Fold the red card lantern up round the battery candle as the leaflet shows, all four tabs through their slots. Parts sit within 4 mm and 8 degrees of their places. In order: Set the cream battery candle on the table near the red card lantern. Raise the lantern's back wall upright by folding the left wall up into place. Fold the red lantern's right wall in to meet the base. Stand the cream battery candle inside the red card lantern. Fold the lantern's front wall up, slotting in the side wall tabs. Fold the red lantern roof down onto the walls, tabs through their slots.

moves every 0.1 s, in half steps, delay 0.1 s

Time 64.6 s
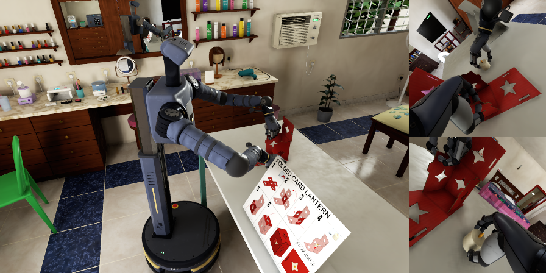C532 R593722525524597509591474534046t515518624i523579625m506579625r490540565l478539558e530649444 L594704577501600500472500596000t517466607i520453606m507455562r490457556l478458551e528667648

Rr500500501
Rt500504500i500495500m500496500
Rt500505500i500495500
Rt500505500i500495500m500495500
Rt500504500i500495500m500495500
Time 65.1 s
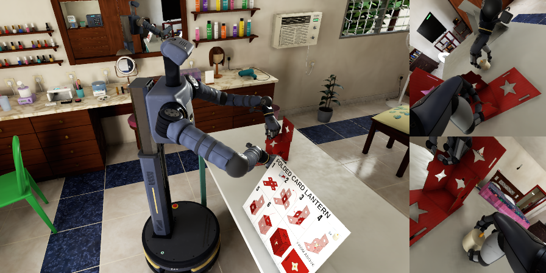C532 R594722525524597509591474534043t515518624i524576625m506576625r490540566l478539560e530649444 L594704577501600500472500596000t517466607i520453606m507455562r490457556l478458551e528667648

Rt500499500i500501500m501499500
Rt500506499i500498499m500498499r500500499l501500499
Rt501513498i499495499m500496499r500500497l501500497
Rt501518497i499492499m500493498
R501502502t501516497r500500497l501500497
Rt501516497i499490499m500491498r500500497
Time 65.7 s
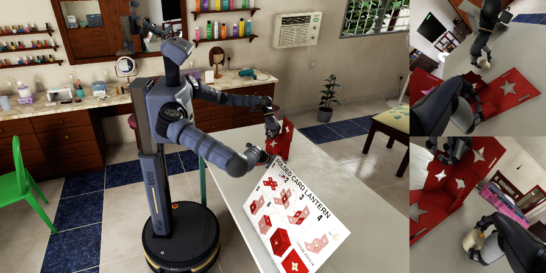C532 R593722525524597509591474534040t515520624i523575625m506575625r490540563l479539557e530649444 L594704577501600500472500596000t517466607i520453606m507455562r490457556l478458551e528667648

Rr500500497l501500498
Rr500500497l500500498
Rt501517497r500500497l500500498
hold
Rr500501498l500501498
hold
